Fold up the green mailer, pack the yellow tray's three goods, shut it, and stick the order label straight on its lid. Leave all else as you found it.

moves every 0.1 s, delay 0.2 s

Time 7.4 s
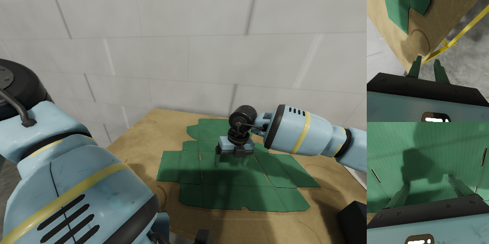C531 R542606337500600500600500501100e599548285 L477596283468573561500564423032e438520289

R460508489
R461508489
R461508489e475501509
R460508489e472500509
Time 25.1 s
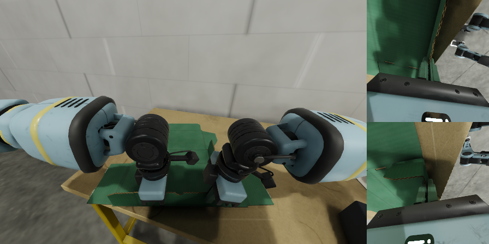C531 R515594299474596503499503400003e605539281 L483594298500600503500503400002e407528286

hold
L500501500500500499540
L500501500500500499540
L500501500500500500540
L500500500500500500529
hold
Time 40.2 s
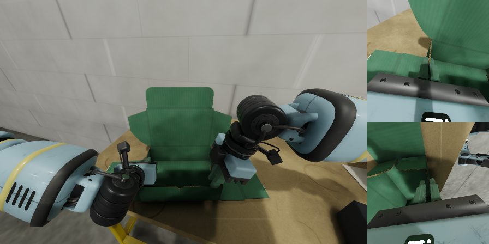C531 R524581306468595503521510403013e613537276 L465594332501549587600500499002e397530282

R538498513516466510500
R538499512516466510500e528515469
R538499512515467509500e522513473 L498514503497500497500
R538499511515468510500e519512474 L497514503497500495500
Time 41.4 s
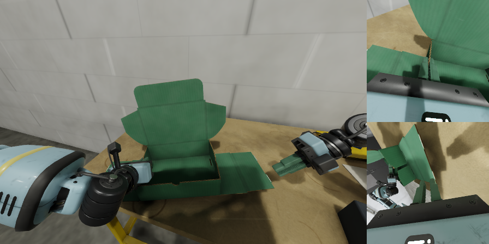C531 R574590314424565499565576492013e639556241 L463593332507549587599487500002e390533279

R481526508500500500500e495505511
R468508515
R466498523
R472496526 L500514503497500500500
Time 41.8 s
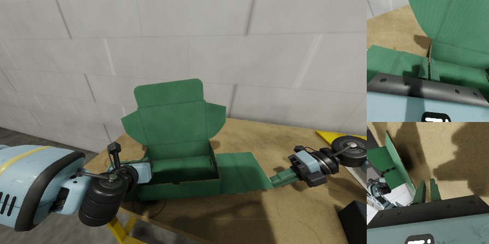C531 R567601317423564499564577494013e637559246 L463593332507549587599487500002e390533279

R474491519501499500500 L503514502497501503500e508499505
R475489509502498499500 L506514500497502505500
R481485504502499500500 L506514500497502506500
R482483503502499500500 L506513500496502506500
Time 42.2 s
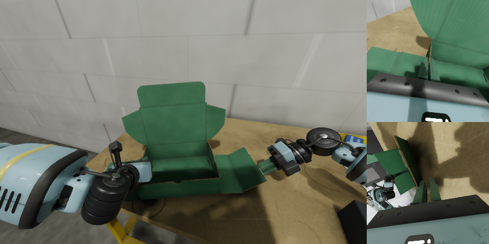C531 R559598324424564498564576496012e632560255 L463593333502549587600493502002e394530281

R485483503502499500500
R485484503
R484484502501499500500 L502513500497502500500
R485486501501499500500
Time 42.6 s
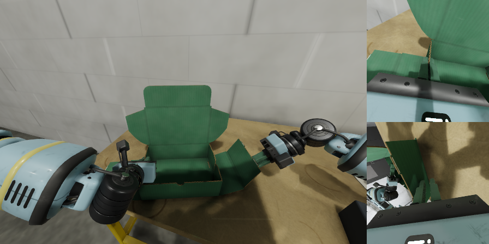C531 R552591324424565499565576499012e630558258 L464593333499549587600500501002e397529282

R491492501
hold
hold
hold
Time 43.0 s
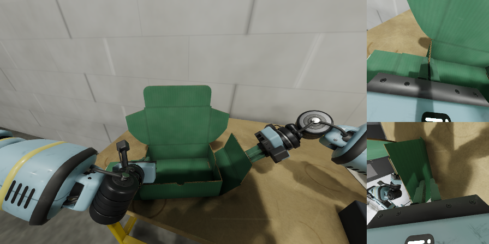C531 R547586324424565499565576501012e629557260 L464593332499549587600500501002e397529282

hold
R493504506500499500533
R487506510500497500500
R483508511500497500500e487500516
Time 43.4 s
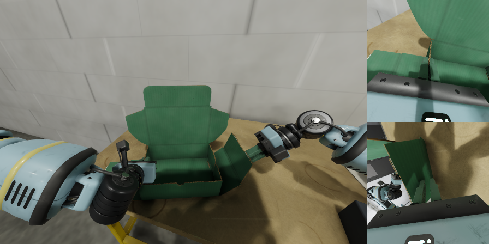C531 R547586325424565499565576501012e628557261 L464593332499549587600500501002e397529282

R482507509500498500500
R481504506500499499500
R480502503
R480500501500500497500
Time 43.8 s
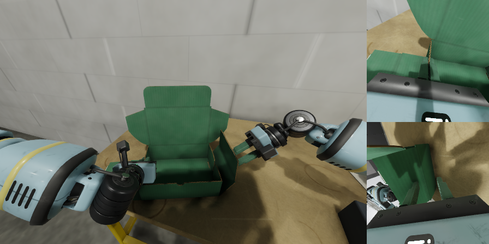C531 R539588328424565496564576504045e623558267 L464594333499549587600500501002e397530282

R481500500500500495500
R482500500500500491500
R483500500501500486500
R484501500501500482500
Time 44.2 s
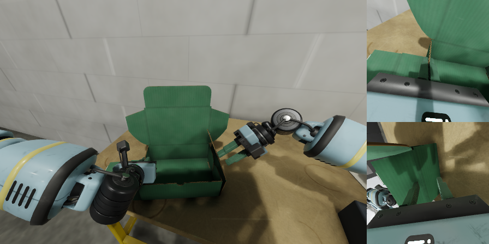C531 R530588328429570496570571504045e618556272 L464594333499550587600500501002e397529282

R484503500501500480500
R487509500501499479500e475478519
R491513500501500479500e476479516
R497510501500500486500
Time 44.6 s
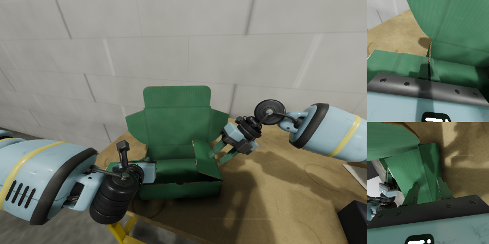C531 R525588328448586497585552505045e609547279 L464594333499550587600500501002e397529282

R499505501500500495500
R501503502
hold
R501503502500500498500
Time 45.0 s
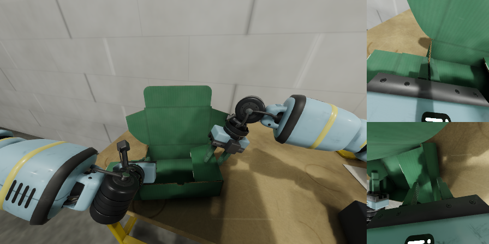C531 R524590328463593498593538506046e605544282 L464593332499550587600500501002e397529282

R500505502504501491500
R498507502508503483500
R497511503511503479500
R499515506513502479500
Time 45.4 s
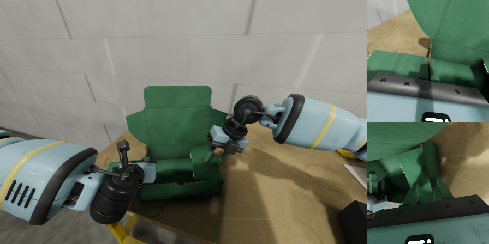C531 R523591328475597504597525506045e602540284 L464594333499550587600500501002e397529282

R502517509514500480500
R505517511515499480500
R507516513515499481500
R507514513514499482500
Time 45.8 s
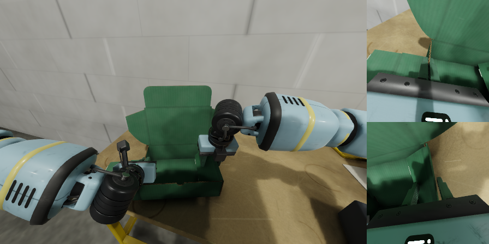C531 R523596330501597522600497507046e592535288 L464594333499550587600500501002e397529282

R505509509509500489500
R502504504504500496500
hold
hold
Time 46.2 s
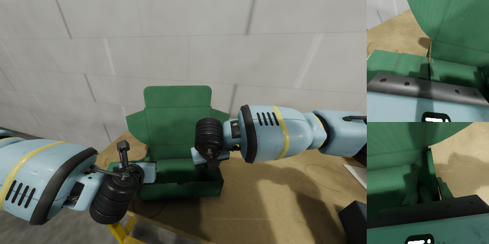C531 R525600334520590539597476505046e586534290 L464594332499550587600500501002e397529282

R504503502499500500460
R506503502499500500460
R507504502499500499490
R504506502499500498490e499499500
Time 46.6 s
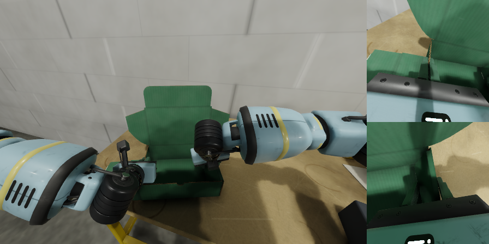C531 R525600334520590539597477505037e587534289 L464594332499550586600500501002e397529282

R502507501499500497490e497499501
R503502501500500499476e502499499 L502512501
R501504501500500503500e506501498
R500506501499501506500
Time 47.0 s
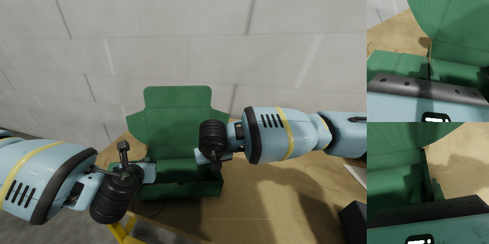C531 R527600334516591539598480506019e590534288 L464594333499550586600500501002e397530282

R499506501499501508500
R499507501499500507500
R499506501500500502500
hold
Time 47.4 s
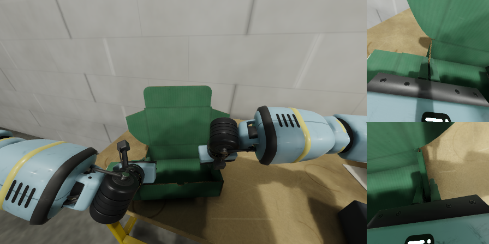C531 R526601334501593538600497506009e597537286 L464594333499550586600500501002e397529282

hold
R501506507505499495497
R502507511509499493500
R502511511508500493500
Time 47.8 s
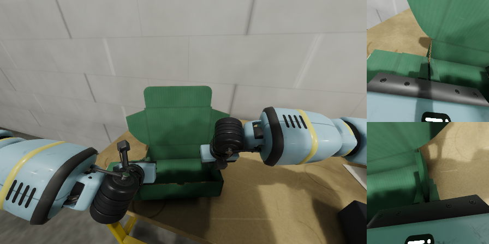C531 R526601335500591540600497506010e597537286 L464594333499550586600500501002e397529282

R502516508505501494508
R502522507
R502523504500500496508
R502521503
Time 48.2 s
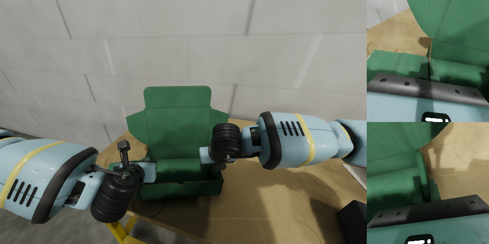C531 R526603337502589546600494506013e596538287 L464594333499550586600500501002e397530283

R501518503499500497508
R500510503499501501500
R499504504500501504500
R499502504501500504500
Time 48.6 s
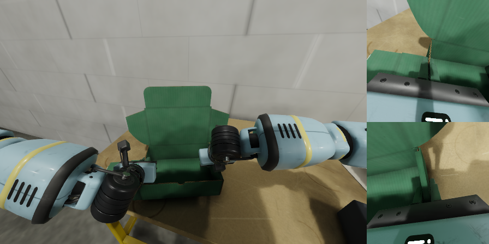C531 R526603336501590545600496505012e596538286 L464594333499550586600500501002e397529282

hold
R500503503500500500508
hold
hold
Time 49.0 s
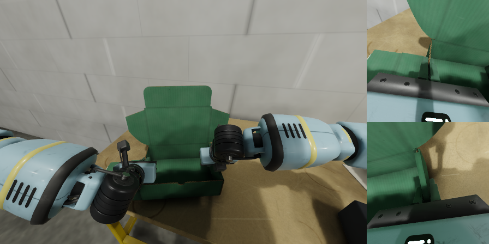C531 R526603336500589545600498505010e598539286 L464594333499550586600500501002e397529282

R500503503500499500508
hold
hold
R500503503500500500490 L502512501498502500510
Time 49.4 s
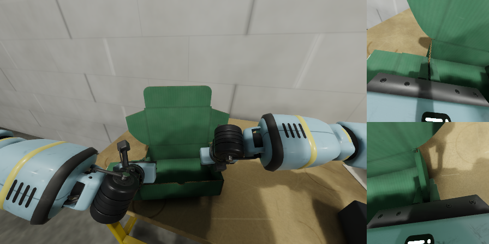C531 R526603336499589545600498505010e598539286 L464594333499550586600500501002e397529282

hold
hold
hold
L498504501494499501500e497503499
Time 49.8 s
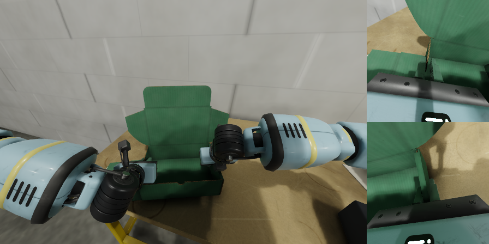C531 R526603336498589545600499506009e598539285 L465595332501553585600500500012e396529282

L497496503482497501500e489504495
L497485505475496500500e488504494
L497478503471496499500e490506496
L497475499469498498500e498511501
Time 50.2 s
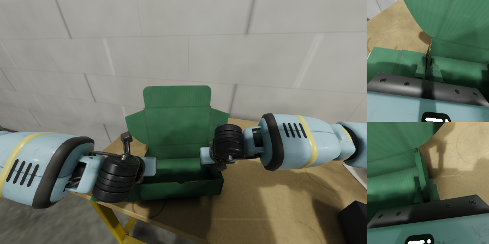C531 R526603336498589545600499506009e598539285 L464591333497575566600500504012e393530280

L490475495471501493500e488512495
L477478492476503485500
L466483491482503479500
L461487490487503475500
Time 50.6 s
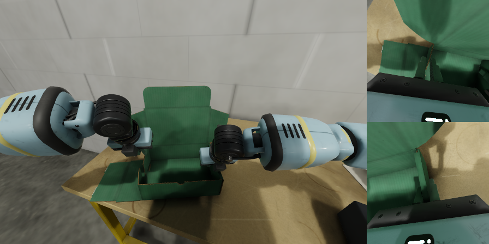C531 R526603336498589545600499506009e598539285 L457581331512594532599486504012e386535276

R500503500500500501500 L460494488491503475500
R501503500500500503500 L460500485493503476500
R501503500500500506500 L462506480494504478500
R501503500500501507500 L464511477495504479500
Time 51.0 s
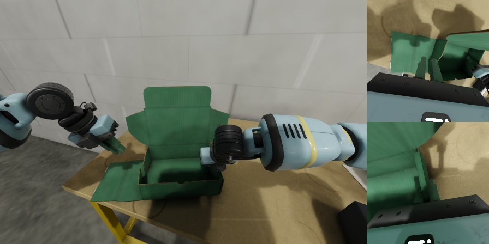C531 R526603336496589545600501506009e599539285 L439579325547587518588452504012e368544258

R501503501500501507500 L465514476495505480500
R501503501500500507500 L465514476495505480500
R500503500500500505500 L468518478496504482500
R500503500 L474526481497504485500
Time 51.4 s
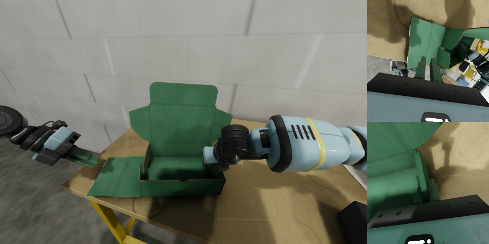C531 R526603337489589545599510506009e603541283 L426584315569572509572430503012e357551239

L484536488497503490500
L495544496
L511535504e503506510
R500503501 L526516511500500500500
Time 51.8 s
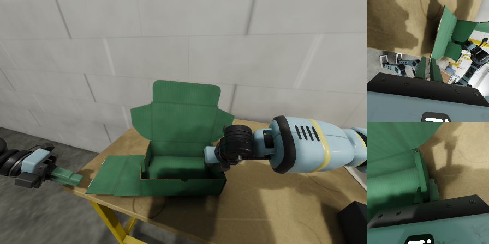C531 R527603336488589545599511506009e603541283 L419600310580560504560420504012e355555233

L532501520
L530499528
R500503501500500499500 L524495525
R494503499500498497500 L523488514
